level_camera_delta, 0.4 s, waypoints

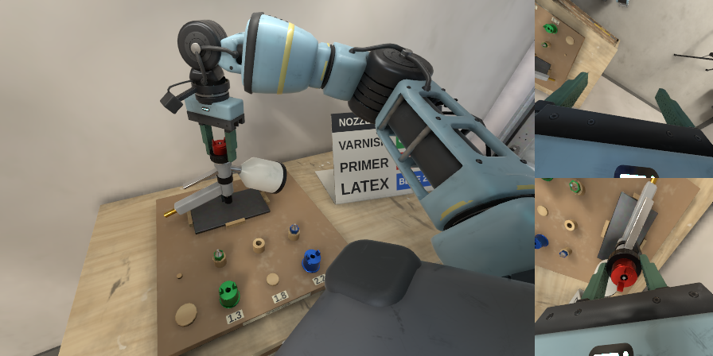R -105 254 426, 0 100 0, -87 0 48, 51. L -312 39 -40, 0 100 0, -70 0 -71, 110. Base. Head -46 38. Camera 458, 0 61 79, 100 0 0

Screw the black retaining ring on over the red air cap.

R500500500500474500490 L500500500 B500500500
